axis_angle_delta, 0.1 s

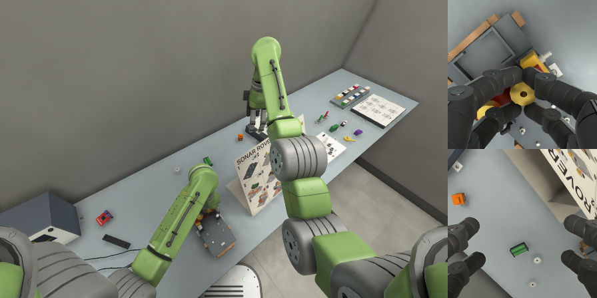R 622 -120 1118, 0 0 -100, -100 -1 0, 74, tips 18 -45 146, 18 45 147, -18 45 147, -18 -45 147. L 356 62 885, 0 0 -100, -6 -100 0, 0, tips 18 6 148, 18 -7 148, -18 -8 148, -18 10 147. Base. Head 0 52. Camera 109 0 1594, 62 0 -79, 0 -100 0

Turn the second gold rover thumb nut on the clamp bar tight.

right position: 0.0 0.0 0.0; gripper: 7.4; thumb: 0.0 0.0 0.0; index: 0.0 0.0 0.0; middle: 0.0 0.0 0.0; ring: 0.0 0.0 0.0
left position: 0.0 0.0 0.0; rotation: -0.01 0.01 -1.00 1.8; thumb: 0.0 -0.6 -0.3; index: 0.0 0.8 -0.5; middle: 0.0 0.6 -0.4; ring: 0.0 -1.0 -0.4
base: 0.0 0.0 0.0
